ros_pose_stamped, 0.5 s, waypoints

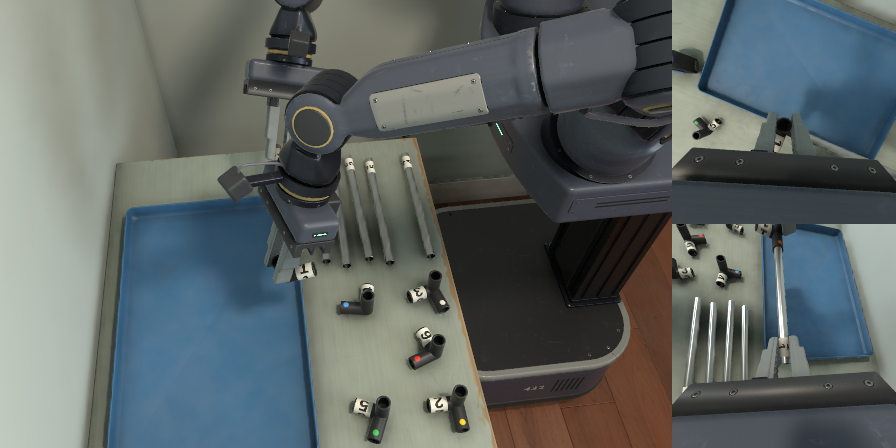R 532 139 121, 21 66 -73, 96 0 27, 13. L 544 338 137, 29 18 -94, 31 -95 -8, 17. Camera 529 776 811, -7 -59 -81, -99 12 0
right_pose: {position: {x: 0.5315, y: 0.1395, z: 0.1212}, orientation: {x: -0.622, y: -0.690, z: -0.337, w: 0.154}}
right_gripper: {position: 0.0126}
left_pose: {position: {x: 0.5442, y: 0.3385, z: 0.1369}, orientation: {x: -0.974, y: -0.148, z: -0.160, w: 0.066}}
left_gripper: {position: 0.0170}

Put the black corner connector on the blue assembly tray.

right_pose: {position: {x: 0.5306, y: 0.1363, z: 0.1248}, orientation: {x: -0.623, y: -0.689, z: -0.338, w: 0.153}}
right_gripper: {position: 0.0316}
left_pose: {position: {x: 0.5441, y: 0.3388, z: 0.1370}, orientation: {x: -0.974, y: -0.150, z: -0.158, w: 0.064}}
left_gripper: {position: 0.0000}
